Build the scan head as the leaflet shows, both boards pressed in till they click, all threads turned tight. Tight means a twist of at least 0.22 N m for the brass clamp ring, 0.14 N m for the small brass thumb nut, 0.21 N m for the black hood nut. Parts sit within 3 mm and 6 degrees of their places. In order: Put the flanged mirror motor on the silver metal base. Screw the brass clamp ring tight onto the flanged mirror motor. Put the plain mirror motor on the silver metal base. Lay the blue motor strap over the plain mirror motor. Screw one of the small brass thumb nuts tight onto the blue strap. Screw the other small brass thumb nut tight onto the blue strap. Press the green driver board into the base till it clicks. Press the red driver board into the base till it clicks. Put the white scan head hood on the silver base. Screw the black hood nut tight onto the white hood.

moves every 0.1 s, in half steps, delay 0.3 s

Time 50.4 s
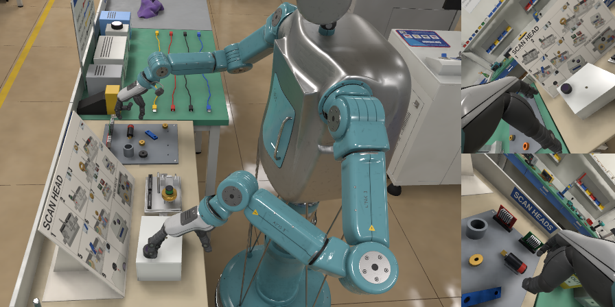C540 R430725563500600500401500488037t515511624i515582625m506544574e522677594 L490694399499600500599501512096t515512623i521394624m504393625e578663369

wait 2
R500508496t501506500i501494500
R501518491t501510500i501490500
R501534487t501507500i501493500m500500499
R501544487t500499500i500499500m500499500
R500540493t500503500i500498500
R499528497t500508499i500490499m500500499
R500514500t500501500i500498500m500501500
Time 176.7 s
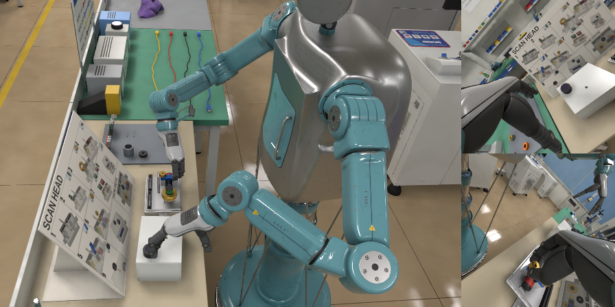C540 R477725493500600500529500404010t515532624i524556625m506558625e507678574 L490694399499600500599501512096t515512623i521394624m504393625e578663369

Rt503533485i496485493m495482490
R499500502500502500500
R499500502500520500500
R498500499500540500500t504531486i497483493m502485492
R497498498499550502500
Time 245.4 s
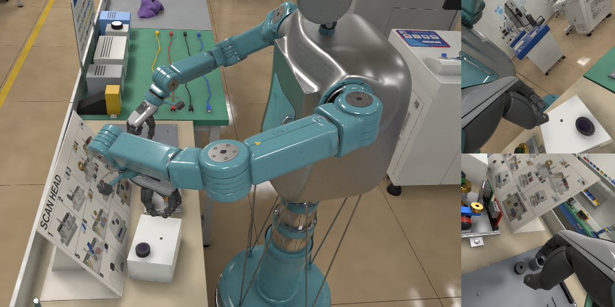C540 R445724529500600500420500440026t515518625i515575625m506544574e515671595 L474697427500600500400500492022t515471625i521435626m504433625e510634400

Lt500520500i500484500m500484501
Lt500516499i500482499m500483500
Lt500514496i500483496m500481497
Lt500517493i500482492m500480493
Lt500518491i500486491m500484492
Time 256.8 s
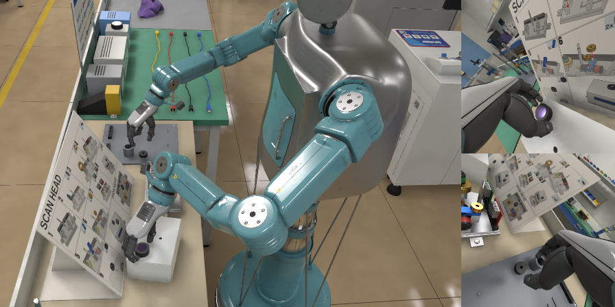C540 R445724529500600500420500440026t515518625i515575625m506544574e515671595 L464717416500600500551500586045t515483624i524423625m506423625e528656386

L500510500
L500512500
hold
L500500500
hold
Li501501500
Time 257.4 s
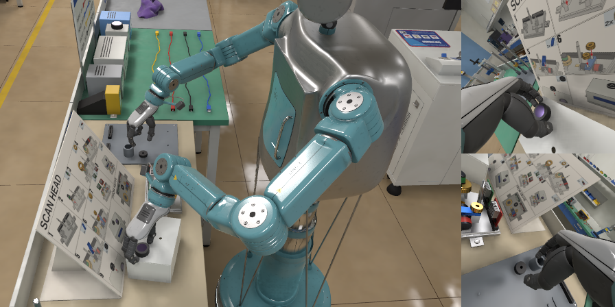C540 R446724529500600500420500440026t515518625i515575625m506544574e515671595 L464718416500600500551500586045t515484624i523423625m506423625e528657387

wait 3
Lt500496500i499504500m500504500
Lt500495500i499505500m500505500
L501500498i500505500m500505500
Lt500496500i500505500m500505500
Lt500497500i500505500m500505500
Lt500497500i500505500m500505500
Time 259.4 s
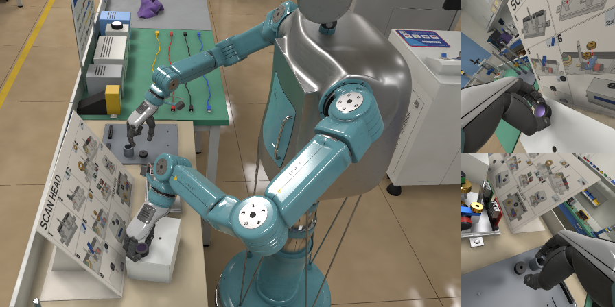C540 R445724529500600500420500440026t515518625i515575625m506544574e515671595 L464718416500600500551500586026t515474624i527434625m508432625e528657387

hold
hold
Lt508452475
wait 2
L500496500
L500490500
L500482500
L499478502
L499482502
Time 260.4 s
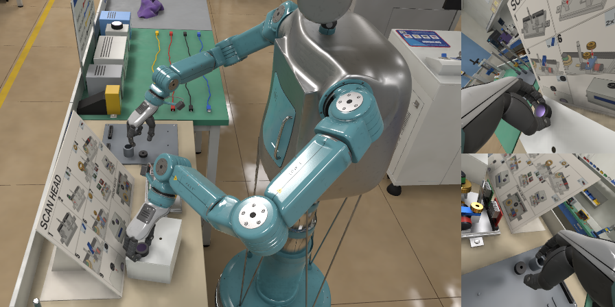C540 R445724529500600500420500440026t515518625i515575625m506544574e515671595 L464718416500600500551500586027t515475624i526434625m508432625e528657386

L500486500
hold
Lt508452474i494526490
hold
hold
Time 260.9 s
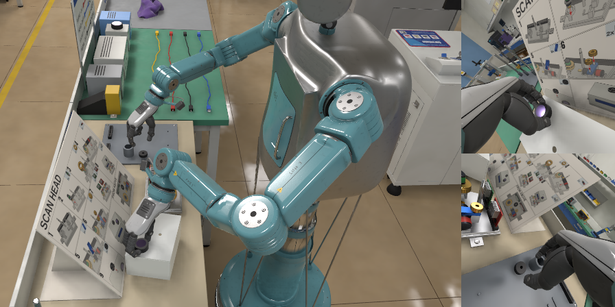C540 R445724529500600500420500440026t515518625i515575625m506544574e515671595 L464713416500600500551500586027t516475624i526434625m508432625e528655386

hold
L500490500
L500480500501498498500
L500464500
L500448500
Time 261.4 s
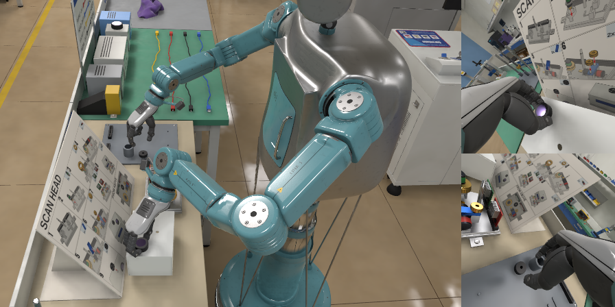C540 R445724529500600500420500440026t515518625i515575625m506544574e515671595 L464713416500600500551500586027t520475624i523432625m507434625e528655386

L500434500t502452474i498528489
L501426503e489464491
L500424512
L498430522500506500500t503452474i490523491e480462502
L488448535500528500500e485460498
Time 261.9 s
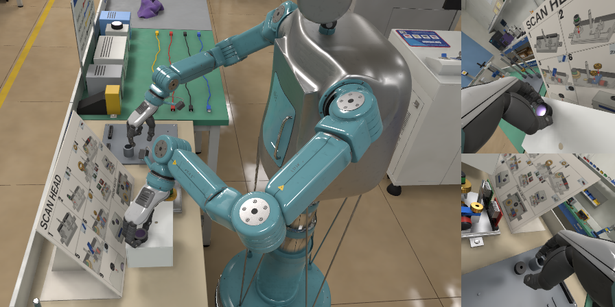C540 R445724529500600500420500440026t515518625i515575625m506544574e515671595 L464701416500600500550500586026t520475624i528434625m508433625e526649384

L480466544501550498500e491464495
L478480552501564498500e497476493
L480486560502572501500t508452474i494524489m498526487e501484494
L482490569502574501500e501498498
L484494572500572500500
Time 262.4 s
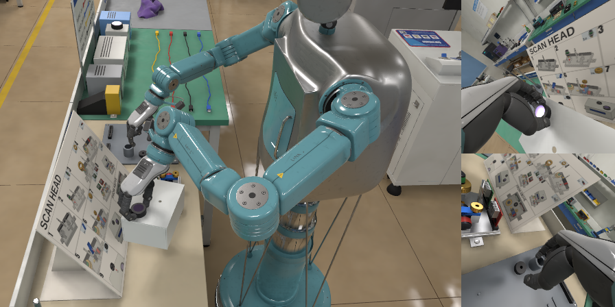C540 R445724529500600500420500440026t515518625i515575625m506544574e515671595 L461687425501600500570500571026t514474624i526435625m507432625e523641383

L488498577501572498500
L492498579503572499500i498527489m503523489
L498498581502572501500
L502498581502572501500t503453475
L506500579503574499500
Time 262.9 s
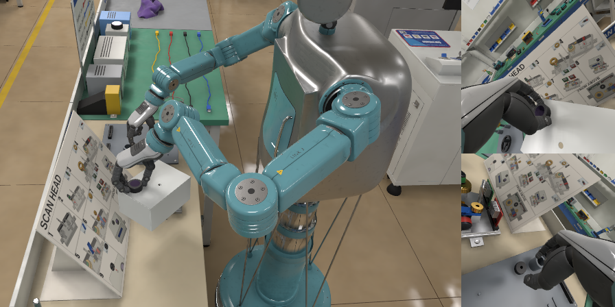C540 R445724529500600500420500440026t515518625i515575625m506544574e515671595 L457686443501600499599499512025t519474624i521433625m501435624e521640385

L509500578501572498500t498454475i502529488e480490521
L513498576500572500500e477488526
L516498573500572500500t496454475e475492529
L520500571500572500500e475496534
L522498567500574500500t495454475
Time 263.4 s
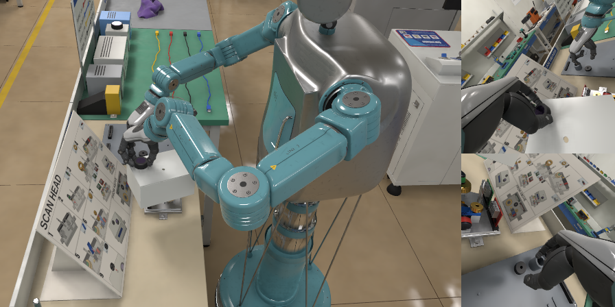C540 R445724529500600500420500440026t515518625i515575625m506544574e515671595 L459686465500600500585500448023t522473624i517432625m499437624e517639390

L526498565500574500500t495454475m507522488
L528498562501572498500
L528500557501572498500
L529498553500572500500t496454475m507524487
L527498544500566500500e478498559
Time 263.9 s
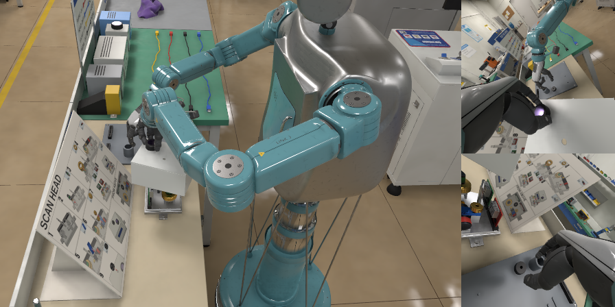C540 R445724529500600500420500440026t515518625i515575625m506544574e515671595 L465686483500600500534500406024t518473624i517432625m498436624e510639402

L523498535500556500500e481490551
L516498524499540502500
L511500513499526502500t507453477i503524491m503526487
hold
L502500501t518454479i500517493
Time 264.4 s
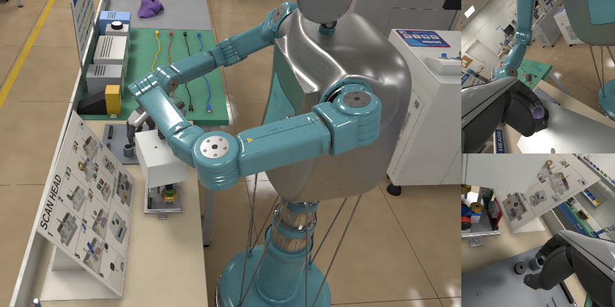C540 R446724529500600500420500440026t515518625i515575625m506544574e515671595 L472685495501600500477500403026t504475623i518436624m502432625e505640416

Lt526457481i497509496m493524488
Lt532460483m492526487
L500498500t534460482m492527486
Lt535459481i498509496m492528485
Lt536458479i498510495m492529484
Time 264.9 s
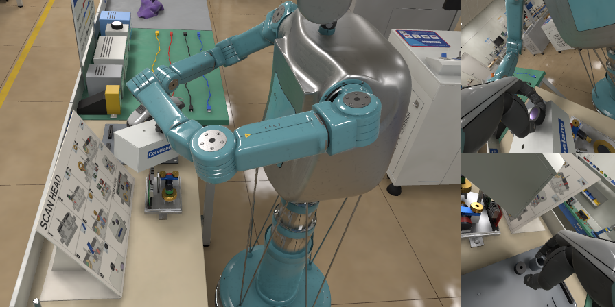C540 R445724529500600500420500440026t515518625i515575625m506544574e515671595 L473686496500600500469500405012t487467617i523446622m513433625e504640417

Lt535456477i497512494
hold
Lt522452473i496520491m497529484
L500500500t511454475i497522491m498526487
L500504500t501458479i497522491m499521489
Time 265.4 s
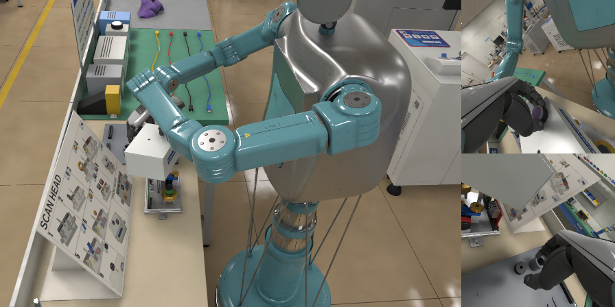C540 R445724529500600500420500440026t515518625i515575625m506544574e515671595 L473685496500600500470500405025t511474624i524436625m507431625e504640417

L500508500t493461483i497521493m499518491
L500510500t491463484i497519493m498517491
L500514500t489465486m501515493
L500516500t489466486i498518494
L500516500t490466486i498517494m502515493
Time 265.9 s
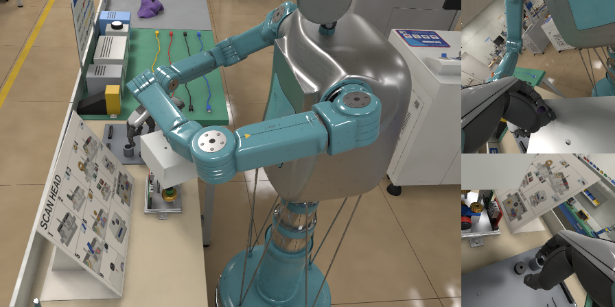C540 R445724529500600500420500440026t515518625i515575625m506544574e515671595 L472687496500600500470500405021t530472623i523435625m504437624e504641417

L500516500
L500514500t494465486i498515495
Lt496466486m500519492
hold
Li497513495m500520491
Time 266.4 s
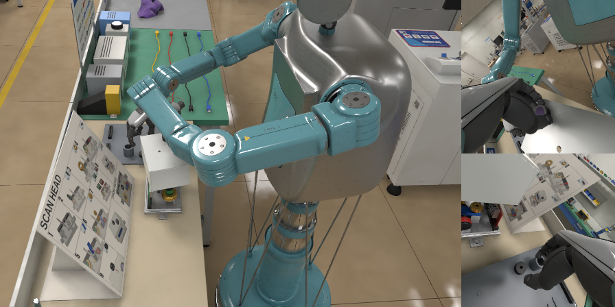C540 R445724529500600500420500440026t515518625i515575625m506544574e515671595 L472691496500600500470500405025t520474624i524436625m505433625e505643418

hold
L500500500
L500506500
L500512500
L502516501
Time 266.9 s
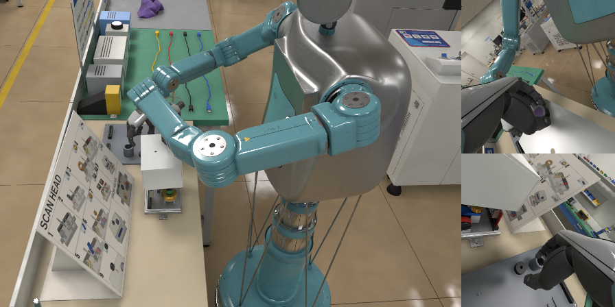C540 R445724529500600500420500440026t515518625i515575625m506544574e515671595 L472692496500600500470500405025t516474624i524437624m505432625e505643418

L502518501
L500512500
L500504500499502502500
L500498500
hold
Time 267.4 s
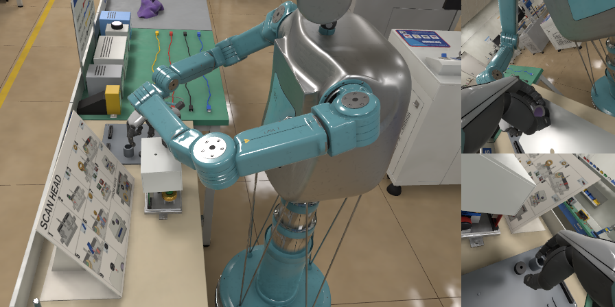C540 R445724529500600500420500440026t515518625i515575625m506544574e515671595 L473696496500600500470500405025t516474624i524437624m505432625e506645418

hold
hold
L500500500
L501504498
L504508498496500502500
L505510499495500504500
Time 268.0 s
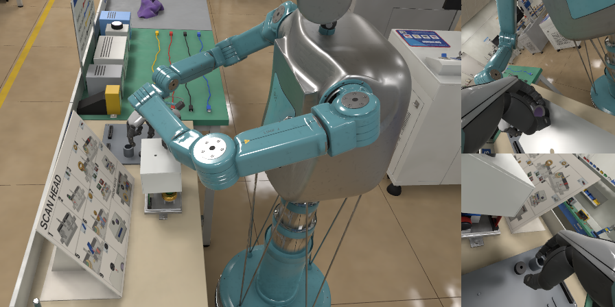C540 R445724529500600500420500440026t515518625i515575625m506544574e515671595 L473696496500600500469500405025t516474624i524437624m505432625e506645418

L507510500497502505500
L508514498497502505500
L504522498
L503526499
L500528500e502508504
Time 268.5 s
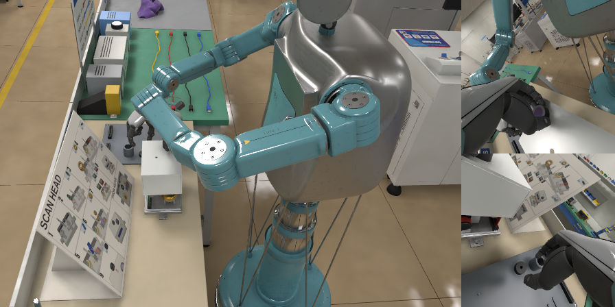C540 R445724529500600500420500440026t515518625i515575625m506544574e515671595 L474698496497600498468497405025t516474624i524437624m505431625e506646417

L500528500e501506505
L500528500
L500526500t500466486i497512496
L500518500
L500510500
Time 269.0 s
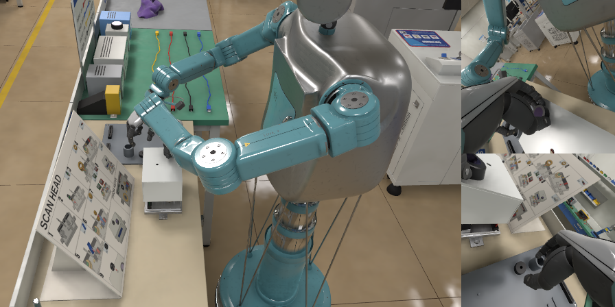C540 R445724529500600500420500440026t515518625i515575625m506544574e515671595 L474706495496600497468496405025t516474624i524437624m505431625e507649418

hold
hold
L500500500
hold
hold
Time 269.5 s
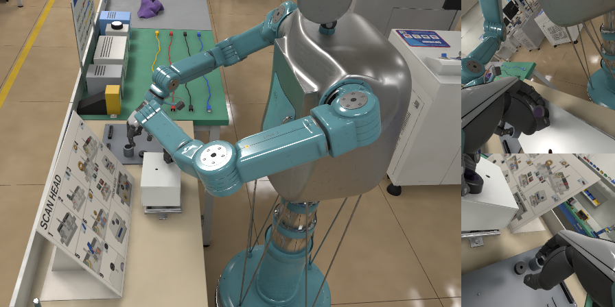C540 R445724529500600500420500440026t515518625i515575625m506544574e515671595 L474709495496600497468496405025t514474624i524437625m505431625e507651419

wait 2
L502498501500496500500
L502500501503494499500
L503502499503494499500
L501502498
L501502498500498500500
L500504500
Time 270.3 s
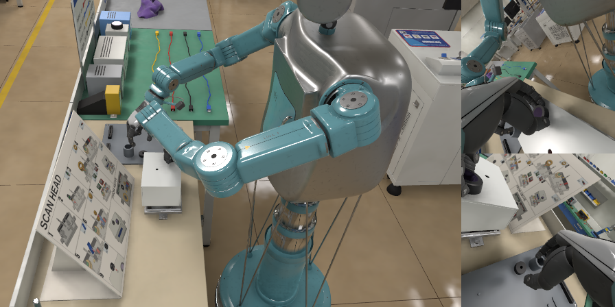C540 R445724529500600500420500440026t515518625i515575625m506544574e515671595 L474710495496600499471498404025t514474624i524437625m506431625e508652418

L500508500m500522490
L500510500
L500510500
L500510500
L500512500
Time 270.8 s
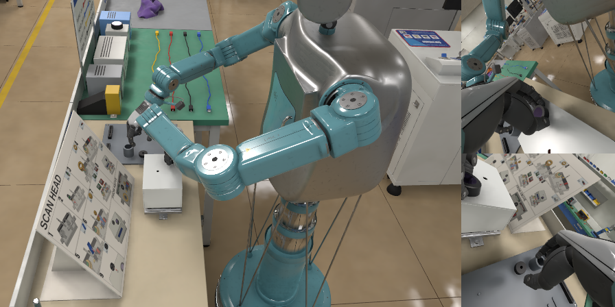C540 R445724529500600500420500440026t515518625i515575625m506544574e515671595 L474712495497600499472498404025t514474624i524437625m506431625e509653418

L500512500
L500510500
L500510500t503467487
L500508500
L500498500
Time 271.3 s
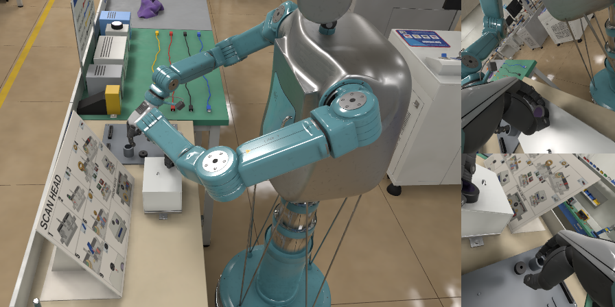C540 R445724529500600500420500440026t515518625i515575625m506544574e515671595 L475715495497600499472498404025t514474624i524436625m506431625e509654418

hold
hold
hold
hold
Lt503466486
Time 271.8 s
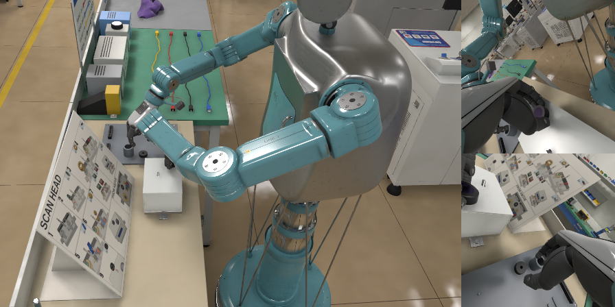C540 R445724529500600500420500440026t515518625i515575625m506544574e515671595 L475715495497600499472498404025t514474624i524437625m506431625e509654419

L500500500
L498502499
L498504499
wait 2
R502510497 L500502500500500500500t502477493i499508498m500515495
R504520493 L500500500t500494499i500502500m500504499
R506536490 Lt500501500i500499500m500499500
R509546489 L501498498t500501500i499498500m500499500
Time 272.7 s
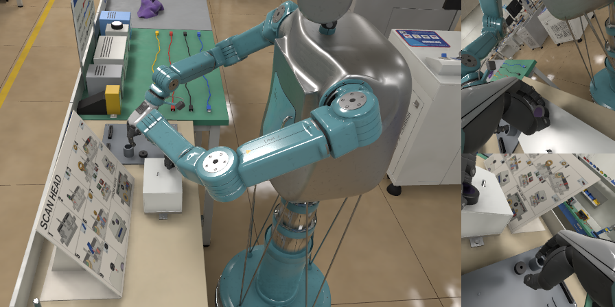C540 R446725528500600500420500440026t515518625i515575625m506544574e515672595 L474715495497600499472498404025t514474624i524436625m506431625e509654419

R507542492 L500490500t500501500i499498500m500498500
R501530498 L500480500501500498500t500502500i500498500m500498500
R500514500 L500466500502500497500t500507500i500493500m500494500
R500504500 L498460499500500496500t500510499i500489500m500490499
L498464499500500496500t501507500i500490500m500493500
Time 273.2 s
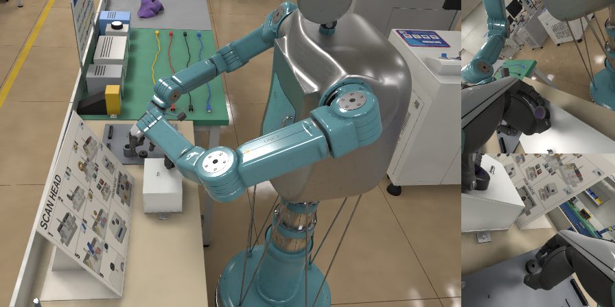C540 R447734526500600500420500440026t515518625i515575625m506544574e517675592 L474713495497600499472498404032t514478624i524434625m506428625e509654418

L499472502m500498500
L500486500501500498500
Lt500499500i500499500
hold
hold
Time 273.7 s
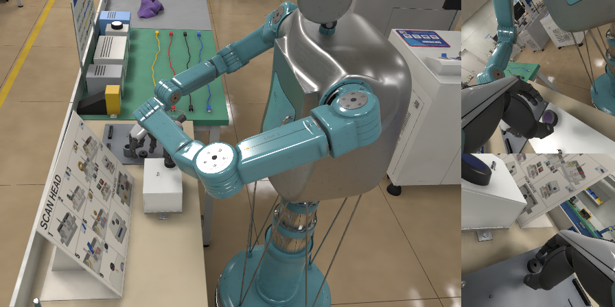C540 R447735526500600500420500440026t515518625i515575625m506544574e517675592 L474705495500600500472500404050t515486624i524422625m506421625e508650417

Rt500506500i500495500
hold
Rt500505500i500495500
Rt500505500i500495500
Rt500505500i500495500
Rt500505500i500495500
Rt500505500i500495500
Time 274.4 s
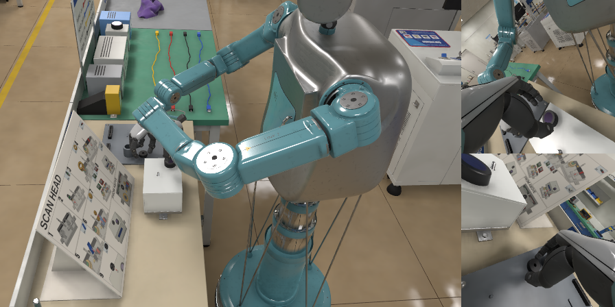C540 R447735526500600500420500440018t515524625i515570625m506544574e517675592 L474705495500600500472500404049t515485624i524422625m506421625e508651417

Rt500504499i500496499
Rt501507498i501493498m500500497
Rt501509497i502491497
Rm500500497
Rt501510498i501490498m500500497
Rm500500497
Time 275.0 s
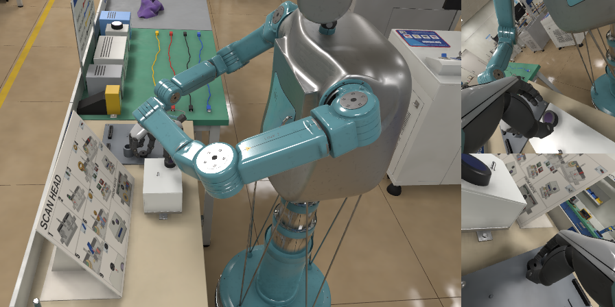C540 R447735526500600500420500440012t515528625i515566625m506544573e517675592 L474705495500600500472500404049t515485624i524422625m506421625e508651417

Rm500500497
hold
R500494500m500500497 L500494500
R500484500 L500484500
R500466500m500500497 L501466494
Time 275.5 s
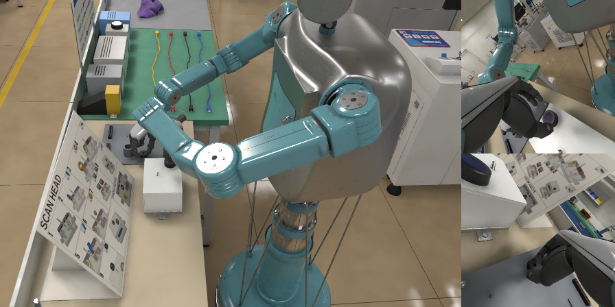C540 R447735526500600500420500440012t515528625i515566626m506544568e517675592 L474705495500600500472500404049t515485624i524422625m506421625e508651417

R501448498 L504450482500496500500
R503434490m500501498 L508448456500480500500e510470438
R507430481 L514464422500452500500e534472394
R514430466500506500500 L519480399500434500500
R522434448501518498500 L523492390501432498500
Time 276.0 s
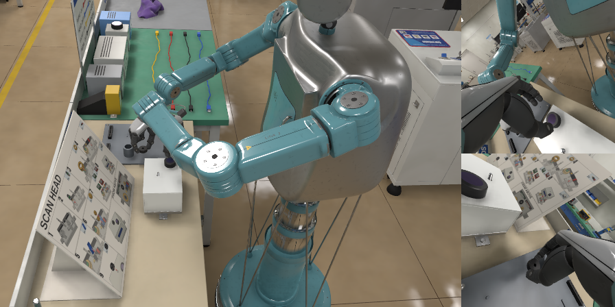C540 R447726526500600500420500440012t515528625i515566626m506544564e515673594 L475697493500600500475500403049t515485624i524422625m506421625e508646410

R531446430501532498500 L524498391501434498500
R537464412500542500500 L523500392501434498500
R540480403500546500500 L522500391501434498500
R542492399500544500500 L523500390498434499500
R544498400500542500500 L523502390498434499500
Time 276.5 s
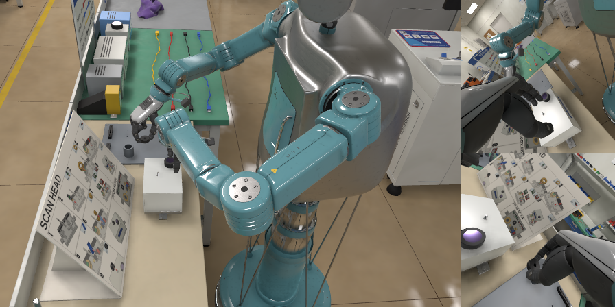C540 R453710513500600500411500454012t515528625i515566626m506545563e511677583 L480693466499600500532500405049t515485624i524422625m506421625e527642380

R543500402500540500500e497522381 L522502391501434498500
R533504422502530501500 L520500393501436498500
R521512454502518501500 L520500398498438499500
R509512482500508500500 L517498414498448499500
R502508497 L512500442500464500500
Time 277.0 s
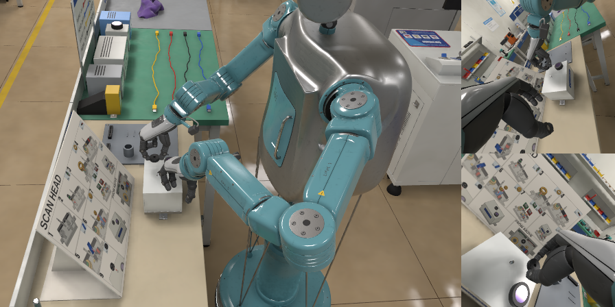C540 R464708487500600500400500491012t515528625i515566626m506545563e510684553 L486693436500600501580501441049t515485624i524422625m506421625e553639364

L506500466500480500500
L501502487
hold
hold
L500500500
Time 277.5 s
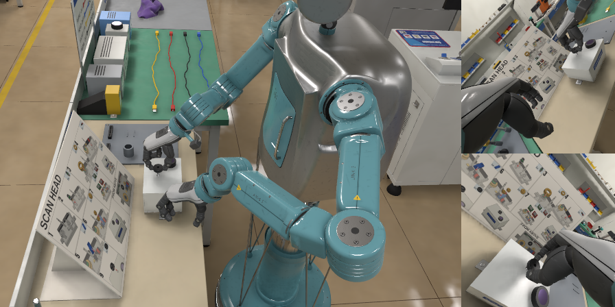C540 R465710483500600500400500497012t515528625i515566626m506545563e511685550 L489693419500600500596500472049t515485624i524422625m506421625e563635361

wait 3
R498502499
R499506497
R499510497
R500512500
R500512500
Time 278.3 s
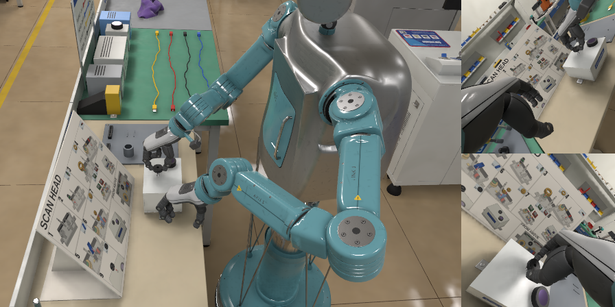C540 R465711483500600500400500497012t515528625i515566626m506545563e511685550 L489693419500600500596500472049t515485624i524422625m506421625e563636361

R500512500
R500512500
R500510500
hold
R500500500
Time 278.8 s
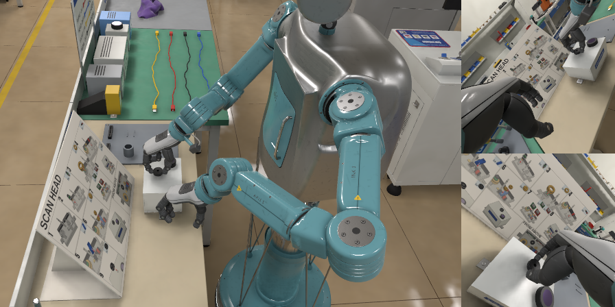C540 R465714483500600500400500497012t515528625i515566626m506545563e512686551 L489693419500600500596500472049t515485624i524422625m506421625e563636361

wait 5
Rm500500499
Rt500505499i500496499
Rt500499500i500501500m500500501
Rm500500501
Rt500498500i500501500
Rt500498500i500502500
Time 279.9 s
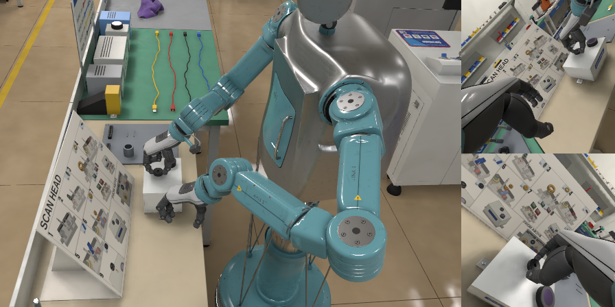C540 R465714483500600500400500497014t515527625i515567626m506545563e512686551 L489693419500600500596500472049t515485624i524422625m506421625e563636361

Rt500497500i500503500
Rt500494500i500506500m500499504
Rm500499507
Rt500497500i500503500m500499507
Rm500500506
Rm500500504
hold
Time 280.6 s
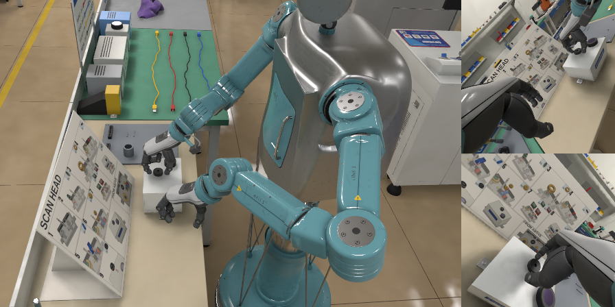C540 R465714483500600500400500497023t515520625i515573626m506544569e512686551 L489693419500600500596500472049t515485624i524422625m506421625e563636361

hold
Rm500500501
R500502500
R500506500
R509506496
R523502488
R526500495
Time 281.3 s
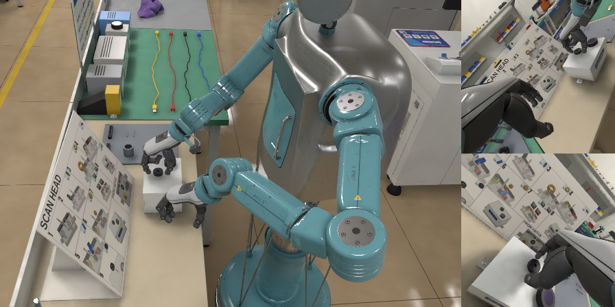C540 R465714483500600500400500497024t515520625i515574626m506543574e512686551 L489693419500600500596500472049t515485624i524422625m506421625e563636361

R515500514
R515502525i500495499
R525502524i500492499
R537502516i500489499
R546502505i502485499
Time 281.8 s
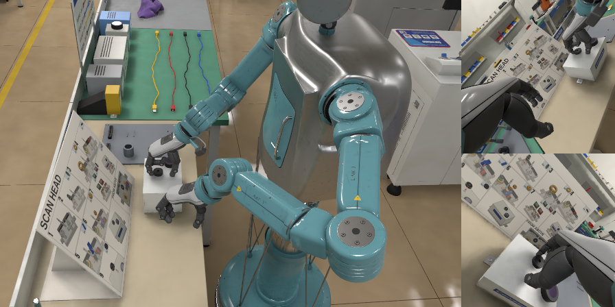C540 R469714483500600500400500497027t515520625i515580626m506543574e515687552 L489693419500600500596500472049t515485624i524422625m506421625e563636361

R541502483i503483499
R526500457i503484498
R499502452i502494499
R476500462i500504501
R467500478i499507501
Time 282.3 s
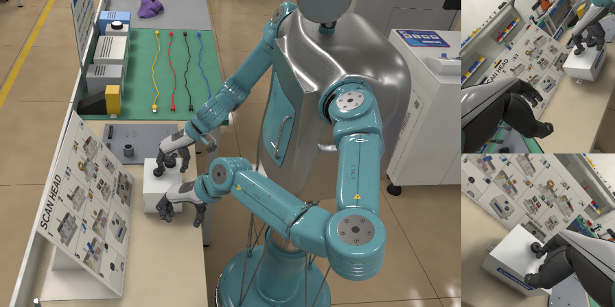C540 R478715484500600500400500497021t515520625i515569625m506543574e518689551 L489693420500600500596500472049t515485624i524422625m506421625e563636361

R465498495i499506501e480488495
R473500509e484490511
R480500521
R491500527
R498500534i499501500
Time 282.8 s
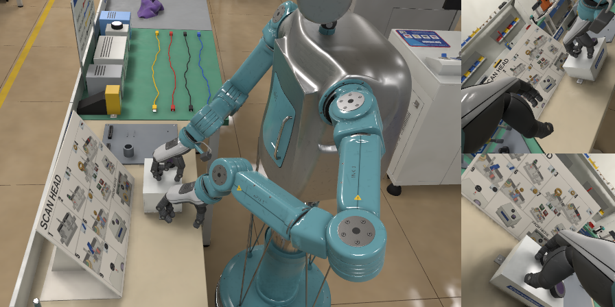C540 R471715478500600500400500497023t515520625i515572625m506543574e514687547 L489693419500600500596500472049t515485624i524422625m506421625e563636361

R509502536
R523502531i498494499
R538502518i499490499
R547502503i501487499
R541500483i502485499
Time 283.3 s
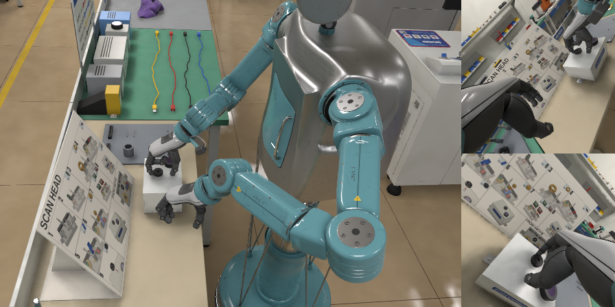C540 R470714484500600500400500497028t515520625i515582626m506543574e515688554 L489693419500600500596500472049t515485624i524422625m506421625e563635361

R526500457i503486499
R501502449
R480500460i500501500
R469500479i499505501
R465500495
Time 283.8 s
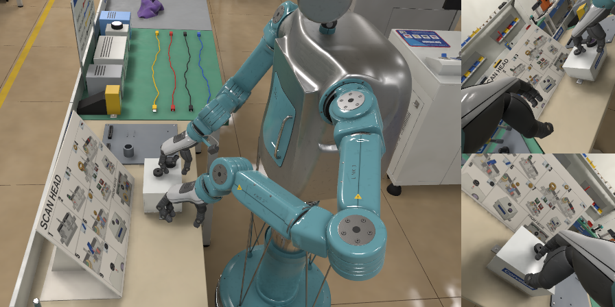C540 R478715481500600500400500497021t515520625i515568625m506543574e518689549 L489693419500600500596500472049t515485624i524422625m506421625e563635361

R473500509i500503500e485492510
R480498521e489496522
R491500527i500501500e496500526
R498502534
R509502536
